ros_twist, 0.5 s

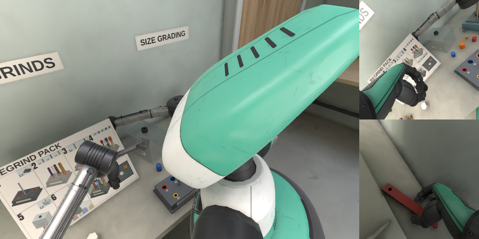R 702 -282 16, -1 12 -99, 100 -2 -1, 38, tips 15 16 124, 24 66 125, 6 71 125, -10 40 66, -22 39 59. L 387 -22 243, 1 0 -100, -72 70 -1, 28, tips 15 -26 124, 24 -69 125, 6 -70 125, -10 -43 56, -22 -42 51. Base. Camera 67 277 712, 26 -78 -56, -96 -28 -5

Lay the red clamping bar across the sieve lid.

right_twist: {linear: {x: 0.000, y: 0.000, z: 0.000}, angular: {x: 0.00, y: 0.00, z: 0.00}}
right_gripper: {position: 0.030}
right_thumb: {thumb_x: 0.000, thumb_y: 0.000, thumb_z: 0.000}
right_index: {index_x: 0.000, index_y: -0.015, index_z: 0.000}
right_middle: {middle_x: 0.000, middle_y: -0.008, middle_z: 0.001}
right_ring: {ring_x: 0.000, ring_y: 0.000, ring_z: 0.000}
right_little: {little_x: 0.000, little_y: 0.000, little_z: 0.000}
left_twist: {linear: {x: 0.000, y: 0.000, z: 0.000}, angular: {x: 0.00, y: 0.00, z: 0.00}}
left_gripper: {position: 0.013}
left_thumb: {thumb_x: 0.000, thumb_y: 0.000, thumb_z: 0.000}
left_index: {index_x: 0.000, index_y: 0.000, index_z: 0.000}
left_middle: {middle_x: -0.002, middle_y: 0.002, middle_z: -0.001}
left_ring: {ring_x: 0.000, ring_y: 0.000, ring_z: 0.000}
left_little: {little_x: 0.000, little_y: 0.000, little_z: 0.000}
cmd_vel: {linear: {x: 0.000, y: 0.000}, angular: {z: 0.000}}
